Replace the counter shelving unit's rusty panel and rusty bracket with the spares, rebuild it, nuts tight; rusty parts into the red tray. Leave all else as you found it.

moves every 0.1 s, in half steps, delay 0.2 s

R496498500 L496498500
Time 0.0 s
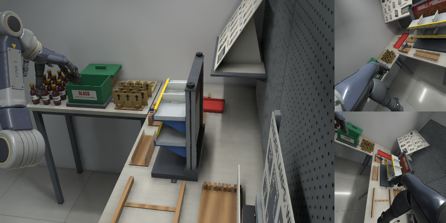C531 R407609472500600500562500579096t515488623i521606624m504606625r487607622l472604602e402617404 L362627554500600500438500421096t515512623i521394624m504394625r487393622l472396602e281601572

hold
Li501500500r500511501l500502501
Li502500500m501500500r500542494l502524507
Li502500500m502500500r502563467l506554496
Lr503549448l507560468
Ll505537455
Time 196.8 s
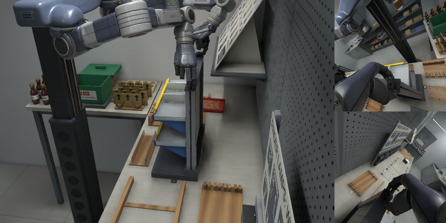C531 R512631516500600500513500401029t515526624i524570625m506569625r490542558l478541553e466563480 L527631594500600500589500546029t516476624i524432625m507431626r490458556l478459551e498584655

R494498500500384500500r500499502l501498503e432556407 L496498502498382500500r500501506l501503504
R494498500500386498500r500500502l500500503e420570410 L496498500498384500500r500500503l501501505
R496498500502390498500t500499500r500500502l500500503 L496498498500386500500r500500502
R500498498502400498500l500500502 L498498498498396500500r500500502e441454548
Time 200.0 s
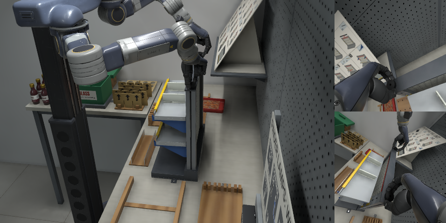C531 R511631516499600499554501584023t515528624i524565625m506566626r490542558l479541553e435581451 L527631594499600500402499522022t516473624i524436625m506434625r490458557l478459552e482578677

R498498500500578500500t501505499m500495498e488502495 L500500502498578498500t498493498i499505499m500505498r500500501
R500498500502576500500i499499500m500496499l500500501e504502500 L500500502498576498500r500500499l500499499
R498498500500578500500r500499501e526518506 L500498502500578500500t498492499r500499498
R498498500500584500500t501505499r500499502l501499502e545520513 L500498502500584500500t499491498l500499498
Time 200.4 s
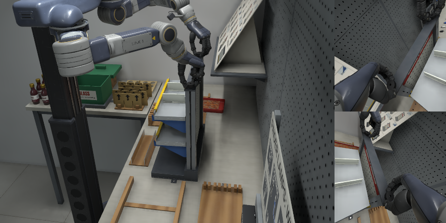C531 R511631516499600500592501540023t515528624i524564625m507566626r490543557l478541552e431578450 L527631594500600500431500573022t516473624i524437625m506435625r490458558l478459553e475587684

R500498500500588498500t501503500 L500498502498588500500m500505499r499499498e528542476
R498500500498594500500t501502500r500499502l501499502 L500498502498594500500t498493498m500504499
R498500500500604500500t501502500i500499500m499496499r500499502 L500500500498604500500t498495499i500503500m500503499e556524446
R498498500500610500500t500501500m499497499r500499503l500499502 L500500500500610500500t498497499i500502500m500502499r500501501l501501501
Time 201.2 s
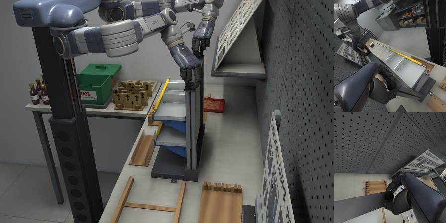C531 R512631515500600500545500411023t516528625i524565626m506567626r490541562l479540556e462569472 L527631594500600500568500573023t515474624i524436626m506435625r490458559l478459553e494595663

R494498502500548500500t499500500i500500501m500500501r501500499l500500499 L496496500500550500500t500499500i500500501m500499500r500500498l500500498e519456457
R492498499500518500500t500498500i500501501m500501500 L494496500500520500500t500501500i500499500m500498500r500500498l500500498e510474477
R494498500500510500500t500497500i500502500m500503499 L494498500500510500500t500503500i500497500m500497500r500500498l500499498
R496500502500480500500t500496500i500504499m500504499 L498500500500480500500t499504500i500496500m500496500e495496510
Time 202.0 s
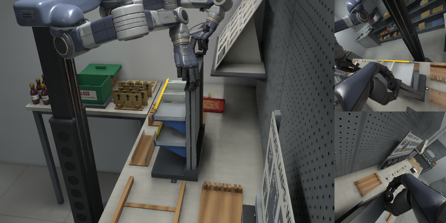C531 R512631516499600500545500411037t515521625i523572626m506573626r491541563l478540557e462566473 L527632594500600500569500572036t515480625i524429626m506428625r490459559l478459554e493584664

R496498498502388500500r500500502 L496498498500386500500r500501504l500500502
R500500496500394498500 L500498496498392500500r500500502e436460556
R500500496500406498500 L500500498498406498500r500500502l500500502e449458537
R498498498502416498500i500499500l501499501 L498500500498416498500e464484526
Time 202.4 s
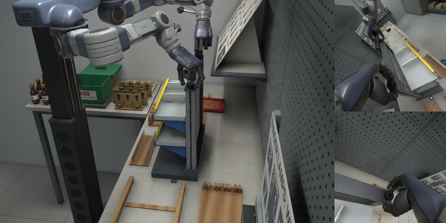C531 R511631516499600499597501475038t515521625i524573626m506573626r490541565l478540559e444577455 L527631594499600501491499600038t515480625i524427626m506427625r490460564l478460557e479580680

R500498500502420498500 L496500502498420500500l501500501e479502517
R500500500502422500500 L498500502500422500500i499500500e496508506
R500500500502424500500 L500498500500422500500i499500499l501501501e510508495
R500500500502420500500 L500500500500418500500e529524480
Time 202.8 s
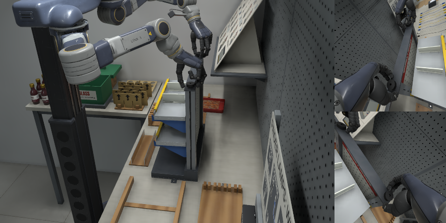C531 R511631516499600499593501536037t515521625i524572626m506573626r490541566l479539560e433585450 L526631594500600500435500576038t515480625i524427626m506427625r490460566l478460558e474578684

R500498500500414498500e529586514 L498500498500414500500e546530465
R498498500500410498500e548602527 L498498498500410498500
R496502500500402500500 L500498500502400500500
R496502500500394502500t500504500i500497500m500496500 L498498502502392500500t500496500i500501501m500503500
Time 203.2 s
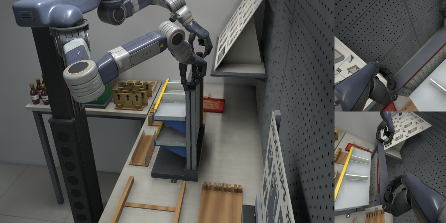C531 R512631516500600500554500584037t515521625i524572626m506573626r490541566l479539560e438602452 L527631594500600499402500522038t515480625i523427625m506427625r490460566l479461559e482581678

R498500500498388500500t500506500i500494500m500494500e589486548 L498498502502388500500t500494500i500504501m500505500e571474391
R498500502498384500500t500506500m500494500 L498500502502384502500t500494500m500505500e552438385
R496498502498382500500t500504499i500498499m500497499e588444562 L496500502502382502500t500495500i500506500m500504500e534424384
R496498502500386500500t501513496i499494498m500494497r500500498l500501498e576412561 L496498502502386500500t501492498i500505499m500504499e521440395
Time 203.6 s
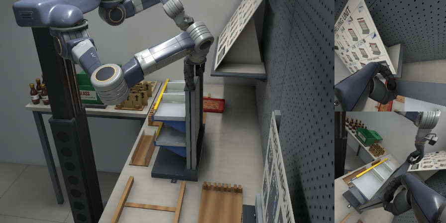C531 R512632515500600500473500596027t515526625i524567626m506568626r490541566l479539560e455601462 L527632594500600499419499442029t515475625i523430626m506432625r490460566l479461559e496572656

R498498502498422500500t500516495i499493498m500493497r500500497l501500497e549426545 L494498502502422500500t502481494i499510497m500509497r500500497l500500498e511468433
R498496502498470500500t500518495i499491498m500490497l501500497 L492498503502468502500t503477492i498513496m499512495l501500497
Rt500519494i499490497m500489496r500500497l501500497 Lt501489497i499504499m499509497r500500497
Rr500500497 Lt500491498r500500497l501499498
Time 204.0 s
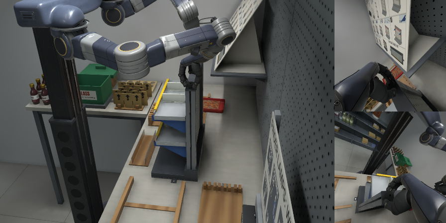C531 R512632515499600500425499567022t517530624i524566625m506567625r490541563l479539557e465589470 L528632594500600500463500407020t516470623i523436625m506432625r490460564l479461557e498564642

R494496502500502498500t499515495i499493498m500491496l500500498 L492496503500504500500t498490497r500500497l500500498
R494496502498538498500t499514496i499494499m500492497r500500497l500500498e478482476 L492498503500540502500t498491497m500508497r500500497l500500498e496508526
R494496502498586500500t498512497i499495499m500493498l500500498e443480446 L492498503500586502500t497492498i500502499m500507498r500500497l500500498e488524565
R494496502500610500500r500501497l500501498 L492498503500610500500t497493498m500506498l500499498e478540595
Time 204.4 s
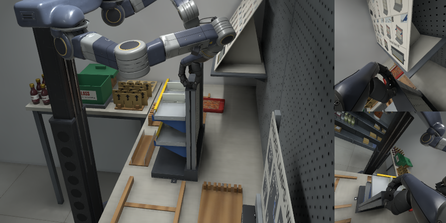C531 R512632515500600500433500575022t516529624i524565625m506566625r490540560l479539554e463587468 L528632594500600500453500412021t517470624i523436625m506433625r490460560l479460555e498564644

R496498502500616498500t501511497i498496499m500494498l500501498 L492498503500616500500t496493498r500499497l500499498e465550606
R498498502500614498500t502509498i499497499m500495498e411502446 L494498504500616500500l500499498e452566613
R498496502500612498500t502506499i499498500m500496499r499501499l500501499 L496498506498612500500t496491497m500507497
R500496502502602498500t502505499m500497499e430462473 L498498506498602498500i499503499r500499499l500499499
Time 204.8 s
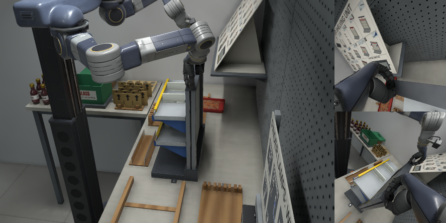C531 R511631515499600499511501599022t514529624i524565625m506567625r490541557l479540552e444586454 L527632593499600500403499477021t516470624i524435624m506433625r490459557l478459552e491575666

R500498502502590498500i499498500r500502499 L500498504498590498500t497489497i499504499m500508497
R498498500500582498500t501504499i499498499r500501500e464462494 L500498502500584498500t498487496i499505499m500509497r500498499
R498498500500578500500t501503499i500499499m500498499r500500501l500500501e482494495 L502498502498580498500t498485496m500510497
R500498500500576500500r500499502l500500502e500510498 L502496502498578498500
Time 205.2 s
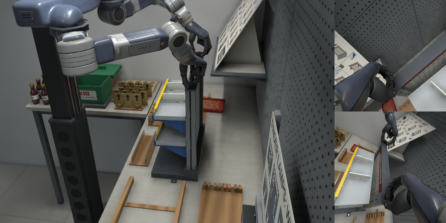C531 R511631516499600500573501568023t515528624i524566625m506567625r490543556l478541551e431577450 L526632594499600501411499545021t515471624i523437624m506433625r490458556l478458551e479584681

R500498500500578498500t502505499i499498500m500495499e516524501 L502496502498578498500t498486496i500503499m500509497r499499500
R498498500498582498500t502510498i499495499m499493498e540534509 L502498502498584498500t497489497i500502500m500507498e509558493
R500498502500588500500t502515496i499492498m499491497r500501499l501500499 L502496502498590498500t497491498i500501500m500506498e526580472
R500498502500596500500t502513497i499493498r500501498 L502496502498596500500t497493498i500501500m500505498
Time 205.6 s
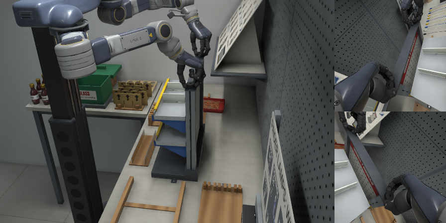C531 R511631516500600500599500516023t516528624i524566625m506567625r490542558l478541553e434582450 L526632594499600501451499587021t515471624i524437624m506433625r490457556l478458551e476593683

R498498502500602500500t502510497i499495498m500493497l500501498 L500498502498602500500t498495499i500499500m500504499
R498496500500608500500t501507498i499496499m501496498 L500498500498608498500t499497499i500498500m500503499r500500501e560502436
R498498500498612502500t501506498i499497499e601472581 L500498498498614498500t499498499r500501502l501501502e569476424
R496498500498614502500t501507498e586444594 L500498498500616498500r500501503l501501503
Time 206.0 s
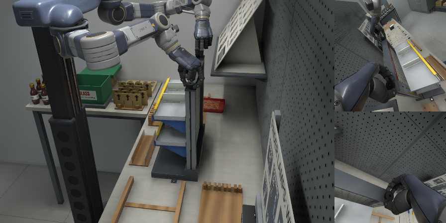C531 R511632516500600501582501443022t516528624i524565625m506566625r490543557l478542551e452576460 L526632594500600500524500597022t515471624i524435625m506433625r490457556l478458551e486602672

R496498500498616502500t501509498i499496499m500494498e568436595 L498498498500618500500t498495499i500501500m500504499e560444410
R496496500498604502500t501507499i499497500m500496499e549452581 L496498498498604500500t498496499m500503499l500500501e545424419
R494496500500562500500t500502500i500499500m500499500 L498496498498562500500t499499500i500501500m500501500r500500499l500500499e523442451
R494496500500526500500t500499500i500501500m500501500 L496496496500528500500t500501500i500498500m500499500r500500498
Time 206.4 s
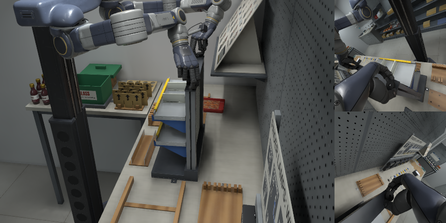C531 R512632516500600500513500401023t516528624i524565625m506567625r490543556l478542551e467565479 L527632594500600500588500547022t516472624i524435625m506433625r490458559l478459554e498590656

R494496500500512500500t500497500i500502500m500502500 L494496496500514500500t500503500i500497500m500498500e507482480
R494498500500492500500t500496500i500503500m500504500e498498502 L496498498500494498500t499504500i500495500m500496500
R496500500500444500500t500496500i500504500m500504500e476490474 L498498500500446498500t499505500i500495500m500495500r500500501e479496543
R498500500500402502500t500497500r500500501l500500501e456510439 L496500502498402500500t499504500i500496500r500500502l500501503
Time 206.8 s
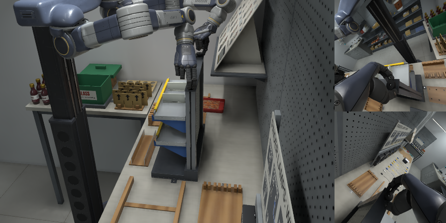C531 R511631516500600500504500400029t515525624i524568625m507569625r490543556l478542551e468565480 L527631594500600500593500538028t516475624i524432625m506431625r490458558l478459553e499585653

R496500502500386500500t500497500r500499502l501498503e441540416 L496500504498386500500r500503504l500501504
R494498502502384500500i500502500m500501500r500498506l501497504e428562407 L496498502500384500500i500498500r500503504
R496498498502386500500r500500505l500499504 L498498498500384500500r500502504l500500503e435494576
R498500496500392498500r500499503l500500503 L498500496498390498500l501500502e434478564
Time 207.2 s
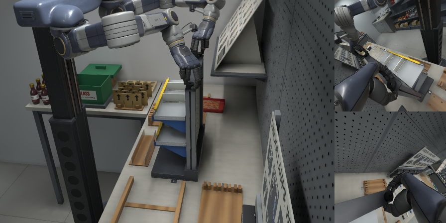C531 R511631516499600500575501433035t515522624i524572625m507572625r490541559l479540554e455571464 L527632594500600501538499593036t515479624i524428625m506427625r490460562l478460556e487584672

R498500496500404498500r500500502l500500503 L498500498498402498500r500500502
R500498498502414498500r500500502 L498500502498414500500l501500501e458466529
R500498500502420498500r500500502 L500500502498420500500r500499501l500500501e475490518
R500500502502422500500r500500502l501500501 L500500502500422500500r500499501e491504507
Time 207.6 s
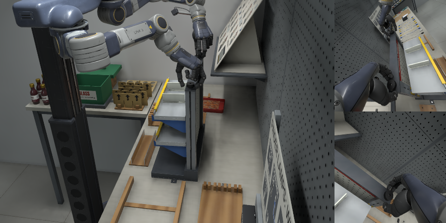C531 R511631515499600499600501502037t515521624i524573625m507573625r490541563l478540558e437579452 L526632594499600500464499593037t515479624i524427625m506427625r490461564l479460558e475577683

R500500500502424500500 L498500500500424500500r500499501e506514498
R500498498502424500500r500499501l500500501 L498498500500422498500l501501501e521526489
R500498500500418500500r500499501e520578507 L500498500500416498500i500500501e536514472
R498500500500412498500e545606523 L500498500500412500500
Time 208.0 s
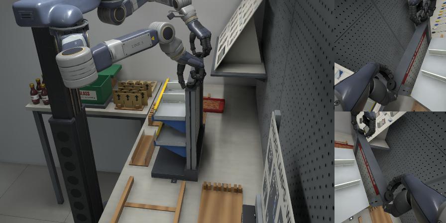C531 R511631516499600500586501551037t515521624i524573625m507573625r490541565l479540559e432585449 L526632594499600500423499564037t515479624i524427625m506427625r490460565l478460559e474579684

R498502500500406500500 L498500498500406500500
R498502500500398500500 L498500500502396500500
R498500500500390500500t500505500i500495500m500495500 L500498502502388500500t500496500i500506500m500505500e573470395
R496500502500384500500 L498498502502384500500e564464386
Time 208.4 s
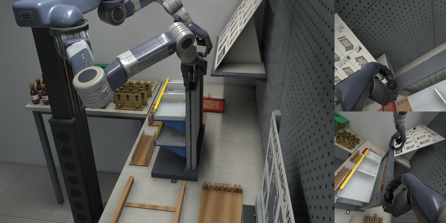C531 R511631516500600500525500597037t515521624i524573625m507573625r490540566l478540559e444603455 L527632594500600499400500490037t515479624i524427626m506427625r490460566l479461560e488576670

R496498502498382500500i500495500m500495500e592462562 L496500502502384502500t500496500i500506499m500500499e546450385
R496498502498382500500t500502500i499498500m500498500e584426564 L494498502502384502500t500497499m500504498e529450392
R496498502498406500500t501515496i499493498m499493497r500500498l501500499e563416554 L494498502502404500500t502481495i499510497m500511497r500500498l500499498e518468417
R498498502498454500500t502526491i498487496m499487495r500500497l501500497 L492498501502450502500t504466487i497519494m499519494r500500497l500500497
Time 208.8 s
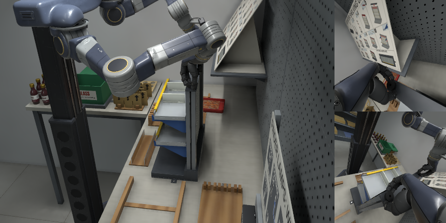C531 R511632516500600501441499580026t516526624i524567625m507567625r490540566l478540559e462594467 L527632594500600499444499417029t514475624i525433625m506429625r490460566l479461560e497566647

R496498502498486500500t501525491 Lt505461482i497520493m499519492r500500497l501500497
Rt500516495i499491498m500491497r500500497l501500498 Lt504470487i497515494m500515493r500500497l501500497
Rt499514496m500492497r500500497l500500498 Lt503472488i497515495m500516494r500500497
R496496502498524498500t499512497i499493498m500493498l500500498e491480489 L494498504500522500500t502479493i497511497m500512496r500500497l500500498
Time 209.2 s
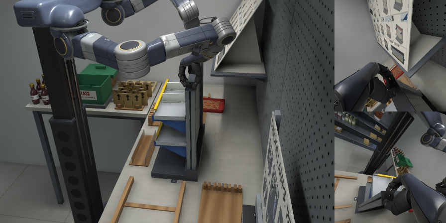C531 R512632515499600501425499566021t517529624i524566625m506566625r490540563l479540556e465589470 L527632594500600500463500407019t516469623i525438624m506433624r490460562l479461556e498565642

R494498502498568498500t499511497i499494498m501494498r500500497l500500498e455480457 L492498503500568500500t500487496i498507498m500508497r500500497l500500498e489510547
R494498500500602500500t500510497i499495498m501495498l500501498 L492498501500602500500t499492498i498505499m500506498l500499498e483534581
R496498502500614500500i499496499m500495498r500501497l500501498 L494500502500614500500t499495499i499503499m500504499r500499497l500499498e471548600
R498498502500616498500t502511497l500501498 L496500504500616500500t498497499i499503499m500503499l500499498e455552611
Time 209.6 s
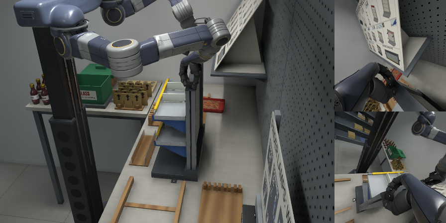C531 R511632515500600499461500592023t514528624i524565625m506566625r491540559l479540554e456586462 L527632594500600500427500431021t516470624i524436625m506433625r490460559l479460553e496568652

R500496502500616498500t503514497i499494499m500493498l500501498 L498500504500618500500t498498499i499502499m501502499r500499499l500499499
R500496502502610498500t503516496i499493498m500492497r499501499 L498500504500610500500t498497499r499498500e433540596
R498498502502596498500i499492498m500491497e437460480 L498498504498596498500t498492498i499504499m500504499
R498498500500584498500t502514496r499501499e461480489 L498498502498586498500t499486496i499507498m500506498
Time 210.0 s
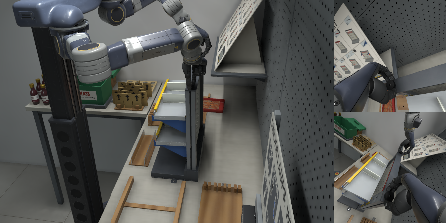C531 R511632516499600499543501590022t515529624i524565625m507566625r490541557l478541551e437581451 L527632594499600500400499510023t516473624i524435625m506433625r490459557l478459552e484577674

R500498500500580498500t502512497i499494499m500493498r500501499e478492495 L500498502498580498500t500480494i499510497m500509497
R500498500500578498500t502510498m500494499r500502499e494494500 L502498502498578500500t500481494r500499499
R498498502500576500500t502509498i499495499m499495499e514512503 L502498502498578500500t499483495l500499499
R498498502500578500500t502507498i499496499m499496499e534536506 L500498502498580498500t499484495i498508498
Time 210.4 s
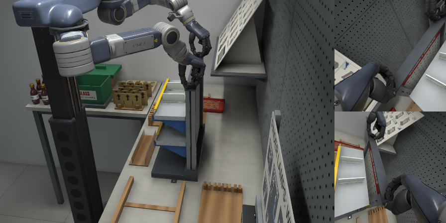C531 R511632515500600500588500548023t515528624i524565625m507566625r490542556l478542551e431578450 L526632594499600500424499565021t516471624i524437625m506433625r490457557l478459552e476584683

R498498500500586500500t502505499i499497499e551518515 L502498502498586498500t499486496i498507499m500508498e519544487
R498498500500590500500t502503499i499498499m500497499r500499502l500500501 L502498500500590498500t499488497i499506499m500506498
R498498502500596500500m500498499r500499503l501499502 L500498500500598498500t498490497i499505498
R498498502500606500500m500497499r500499503l501499503e598464563 L500498500498606500500t497493498i499503499m500504499r500500499e560522440
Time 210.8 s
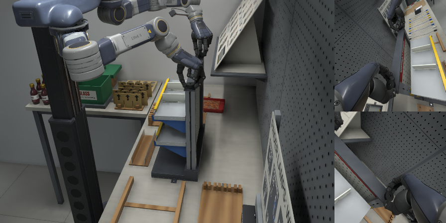C531 R511632515500600501599500487024t515527624i524566625m506566625r490543556l478542551e440580453 L526632594500600501477499597021t516471624i524437625m507433625r490457556l478458551e479594681

R498498500498612502500t502507499i499497500m500496499 L500498500498612500500t496495499i499502500m500502500
R498500500498614502500t501511497i499495499m500493497l500501500e592452590 L500498500498616500500m500502499r500500501e570490412
R496502500500614502500t501514497i499494499m500491497r500501498l500501498e572434595 L498498498500618500500t496494499i500504499m500503499r500500501
R494500500500612502500t501510498i500496499m500493498r500500498e556442592 L496500498500614500500t498495499i500504499m500502499r500499500e557452404
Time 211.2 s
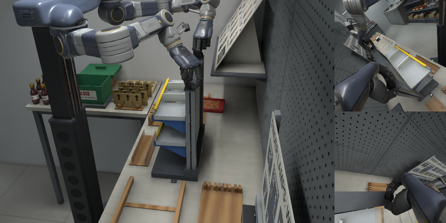C531 R512631516500600501558500419021t516529624i523564625m506567625r490542559l479541554e460572468 L527632594500600500556500583023t515472624i524434626m506434625r490457556l478458551e492596667

R494498500500580502500t501504499i500499499m500497499r500500499l500499500e536470563 L496498496500580500500t499498500i500501500m500501500r500500499e535448432
R494498500500538500500t500499500i500501500m499500500r500499502 L498498496500538500500t498501500i500498501m500499501e514466465
R492498499500514500500t500497500i499502500m499501500r500500502l500500502 L496498496500518500500t497502500i500497500m500497500
Rt501496500i499503500m500502500r500500501 Lt498503500i500497500m500496500e503486488
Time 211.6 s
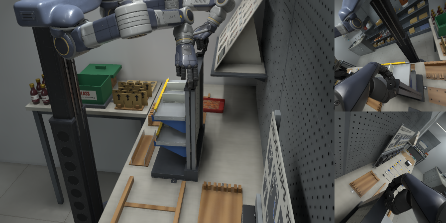C531 R512631516500600500503500400023t515529624i524565625m506568626r490542558l478541553e468564481 L527632594499600500592501538024t517473625i524434626m506433625r490457556l478458551e499587653

R496500502500466500500t500496500i500504500m500504500 L496500500500466498500t500504500i499496500m500495500
R498500502500416500500t500495500i500506500m500504499r500500502l501499502e465504452 L498500502500416498500t500505499i500493499m500496500r500502503l500502503e463502568
R496500502500390500500r500500503l501498503e447528422 L496500502498390500500t500504500i500493499r500503504l500501503
R494500502500384500500t499497500r500500503e432554407 L496500502498384500500i500494499r500502506l501502505
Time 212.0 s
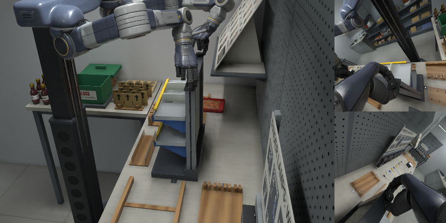C531 R512632516500600500531500405032t516524624i523570625m506572626r490542560l478541555e464564476 L527632594500600501579500561033t515477624i524430626m506428625r490458557l478458551e496586660

R496498498502386500500l500499503e418562408 L496500500500384500500i500498500l501500503
R498498496502388500500r500500502 L498498498500386500500i500501500l500500503e433484570
R500498496500398498500 L500498496498398498500i500503501r500500502l500500502
R500498498500412496500r500500502l500500501 L500500498498412498500i500502500r500500502
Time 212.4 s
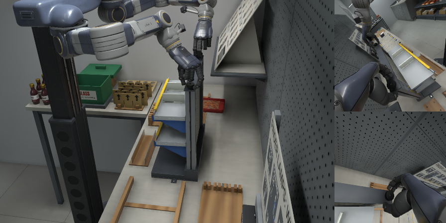C531 R511632516498600500592502462037t515521624i523573625m506573625r490542563l479539558e447575458 L527632594499600501504499600038t515480624i524425625m506427625r490460562l478460556e481583678

R500500500502420498500r500499501e438538468 L498500502498420500500r500500502l500500501e467460520
R500500500502424500500r500499501 L496500502500424500500r500500502l500500501e481480511
R500498500502424500500r500499501 L498500500500424500500e498504504
R500498500502424500500 L500500500500424500500e514524495
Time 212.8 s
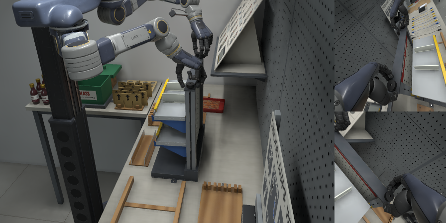C531 R511632516499600499597501524037t515521624i523573625m506573625r490541565l478539559e434583450 L526632594500600500445500583037t515480625i524427625m506427625r490460565l478460558e474576684

R500500498502422500500 L500500500500420500500e531536482
R500500500500416498500e531590514 L500500500500414500500l501501501e544514465
R498500500500410498500e550600527 L500500500500408500500
R496502500500400500500 L498498500502400500500
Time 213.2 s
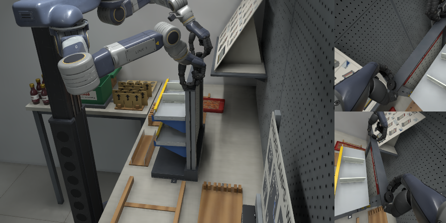C531 R512631516500600500566500575037t515521624i523573625m506573625r490540566l478539559e435596450 L527632594499600499407500537037t515480625i524427625m506427625r490460566l478460559e479581680

R496500500498392500500t500502500i500498500m500497500 L498498500502392500500t500496500i500502500m500503500
R498500500498388500500t500504500i500496500m500496500 L498500500502388500500t500495500i500504500m500504500e569470390
R498500502498384500500m500496500 L496500502502384502500t500495500i500504500m500499500e554450381
R496498504498382500500t500503500i500496500m500496500e588442562 L494500502502382502500t502499500i500504500m500501499e538444386
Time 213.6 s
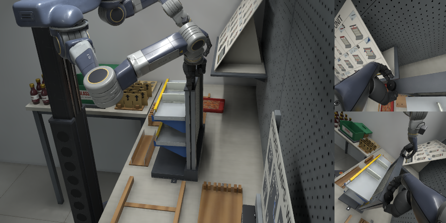C531 R511632515500600500493500600033t515523624i523571625m506570625r490540566l478539559e450603459 L527632594500600499409499459036t513479625i524429625m507426626r490460566l479461559e493574662

R496498502498388502500t500499500i500496500m500496500e576410561 L496500502504388500500t502499499i500499500m500501499e523452397
R498498500498428500500t500509498i500497499m500497499r500500499e547430543 L496498502504426500500t502483495i498507498m500509497r500500499l500500499e510472435
R500498502498474500500t501525492i499490497m500491496r500500497l501501498 L496498502500472500500t504465487i498516495m499518494r500500497l500500497
Rt504538485i498483495m500484493 Lt506456478i497522492m499522491l501500497
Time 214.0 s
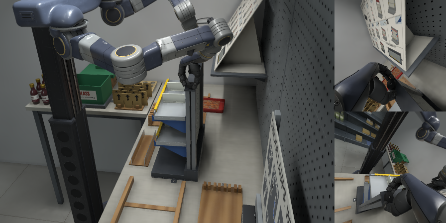C531 R511632515500600501427499568026t516525624i523566625m506566625r490540566l478539559e465589470 L527632594501600500461500408026t515472623i523432625m506430624r490460566l479461559e498565642

Rt503534486i498483495m499483493r500500497l501501497 Lt506461480m499518493r500500497
R496498504500504500500t502531488r500500497e502492502 L496498504500506500500t506467485i498517495m499515495r500500497l501499498
R496498504500544498500t502526490i498487496m500487495l500500498e474482472 L498498504500544500500t505470487i498516495m500514495l500500498
R496498502498590498500t501520493i499491497m501491497r500500497l500500498e436486440 L498500504500590502500t505472488i498514495m500513495r500500497l500500498e486520567
